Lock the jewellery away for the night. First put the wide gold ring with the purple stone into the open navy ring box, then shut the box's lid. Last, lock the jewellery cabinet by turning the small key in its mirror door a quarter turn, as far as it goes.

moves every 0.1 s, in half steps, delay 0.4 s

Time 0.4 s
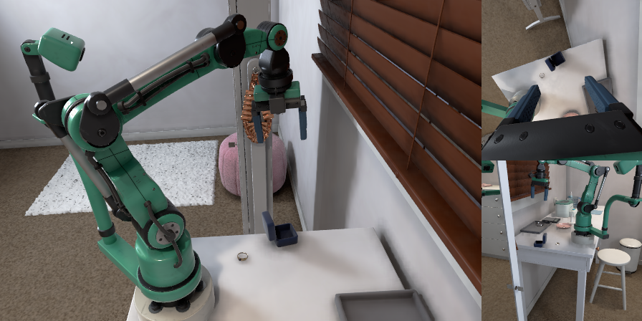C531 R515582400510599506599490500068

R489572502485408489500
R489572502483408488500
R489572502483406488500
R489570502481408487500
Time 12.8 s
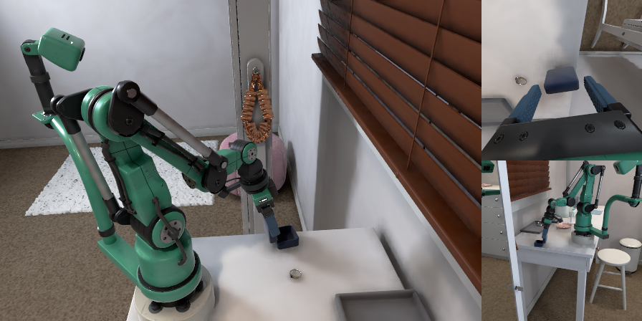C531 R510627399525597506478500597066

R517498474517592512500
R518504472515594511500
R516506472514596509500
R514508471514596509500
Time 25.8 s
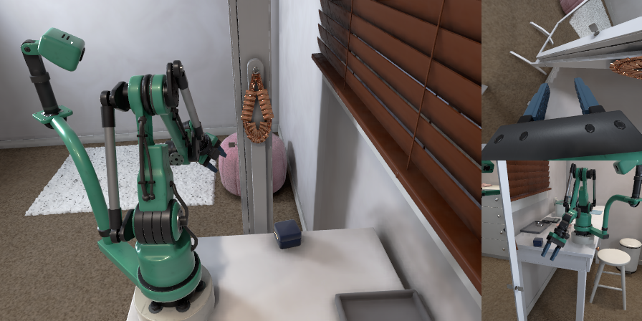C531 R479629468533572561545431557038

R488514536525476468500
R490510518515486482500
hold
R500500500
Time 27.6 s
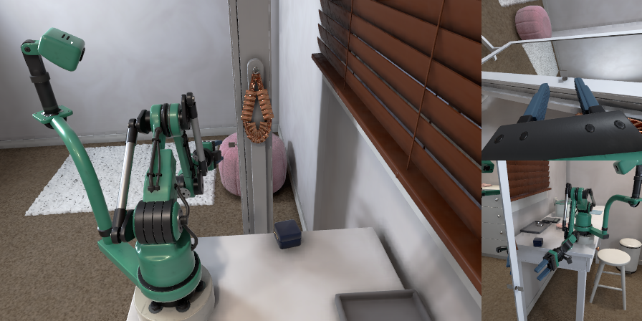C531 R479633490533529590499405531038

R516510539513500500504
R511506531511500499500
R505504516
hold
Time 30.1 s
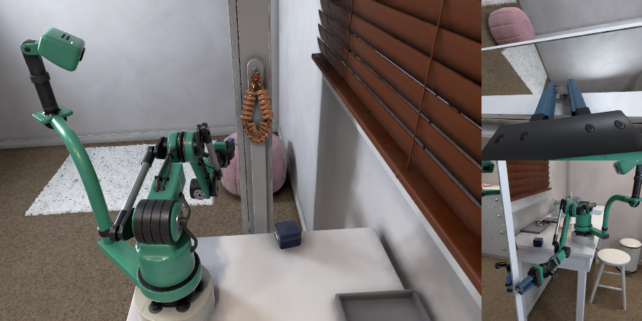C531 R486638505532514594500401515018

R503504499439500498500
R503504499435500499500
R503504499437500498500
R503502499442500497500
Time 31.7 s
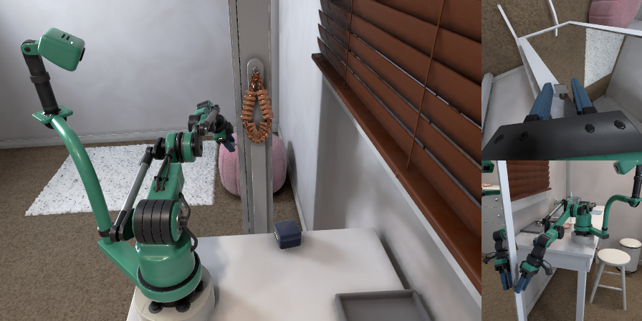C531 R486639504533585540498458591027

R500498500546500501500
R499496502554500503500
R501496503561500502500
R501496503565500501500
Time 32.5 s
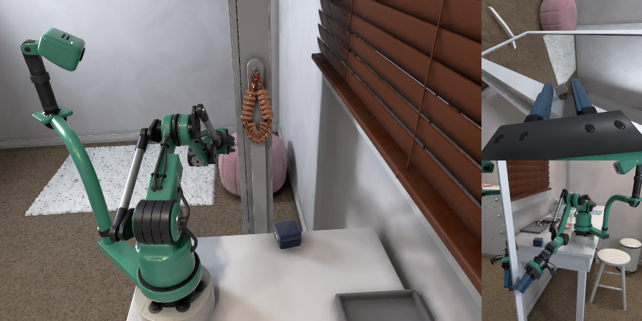C531 R487638505533546583498413549027

R498500499518500502500
hold
hold
hold
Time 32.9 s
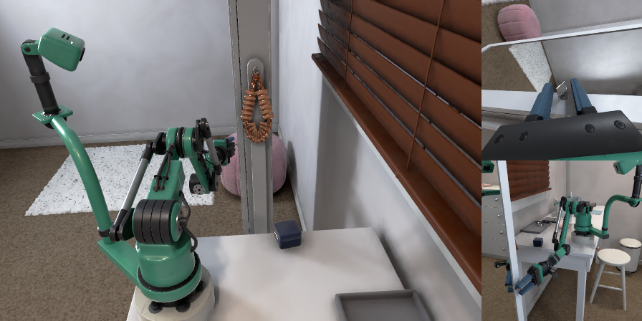C531 R486638505532516593499402518027

R502500501
R502500501498500499500
hold
hold
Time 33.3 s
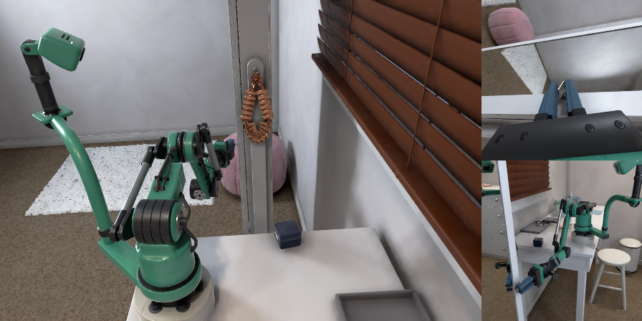C531 R486638505532513594500401514005

hold
R502500501496500499537
hold
hold
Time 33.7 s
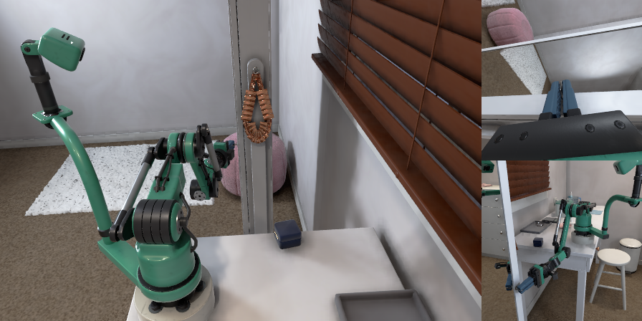C531 R486638505532513594500401513004

hold
hold
hold
hold
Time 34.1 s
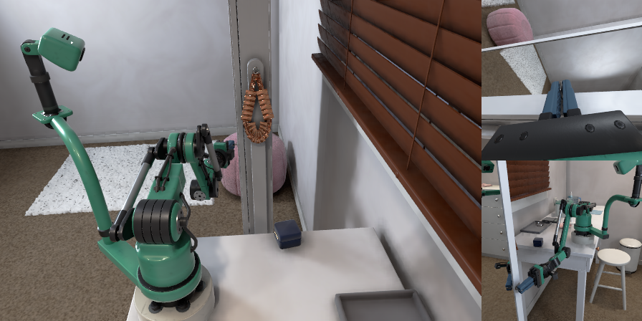C531 R486638505532513594500401513006

hold
R488500498
R472500497
R452498486497500501535
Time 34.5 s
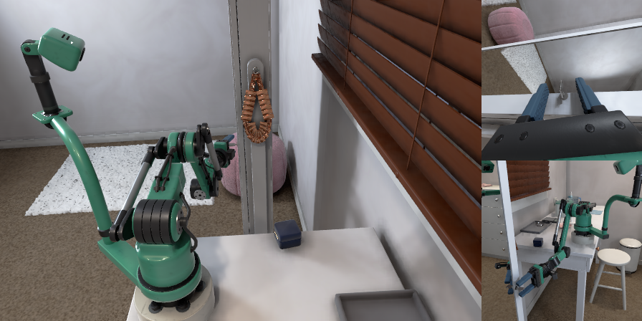C531 R486638505532514594499401515041

R439494469494500500500
R441490457492500499500
R451490456492500499500
R469494468494500500500
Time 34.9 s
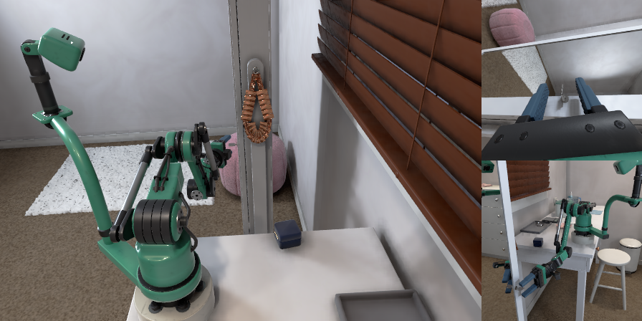C531 R481638504532515594500401516041

R486498485496500501500
hold
hold
R499500502
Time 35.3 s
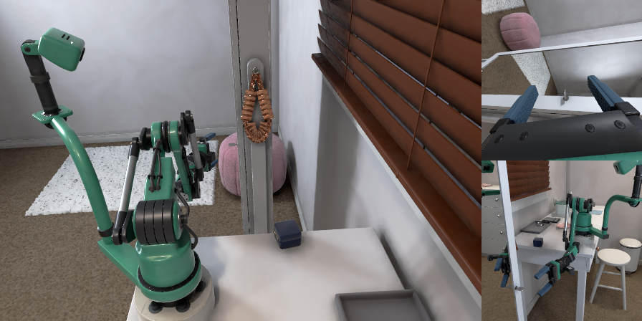C531 R471636496532519593499402521076

hold
hold
hold
hold
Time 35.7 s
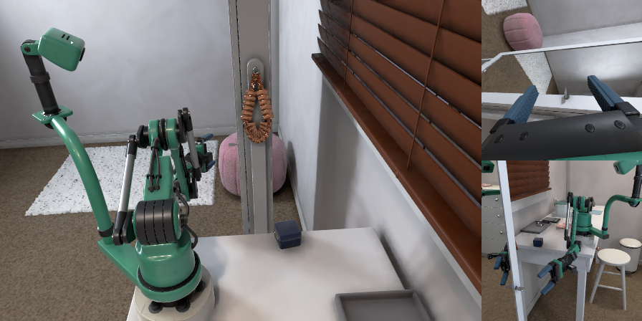C531 R471636496532520593500402522076

hold
hold
hold
hold
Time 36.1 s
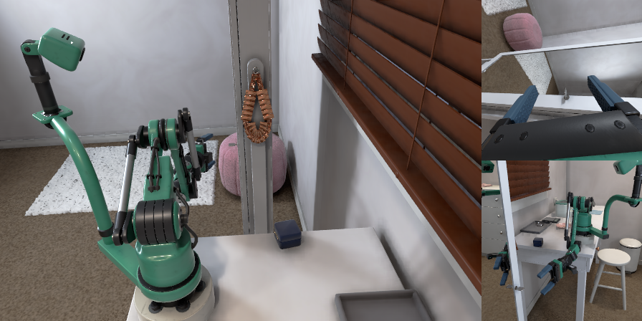C531 R471636496532520593500402522076

hold
hold
hold
hold
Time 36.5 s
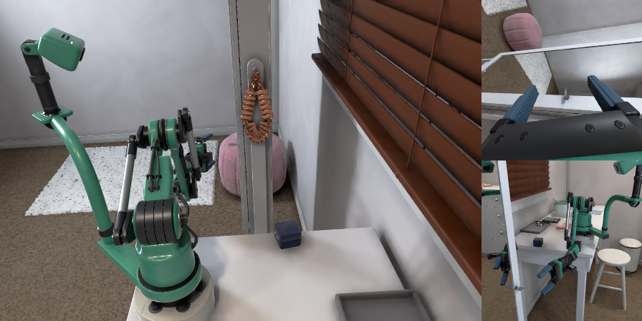C531 R471636496532520593500402522076

done
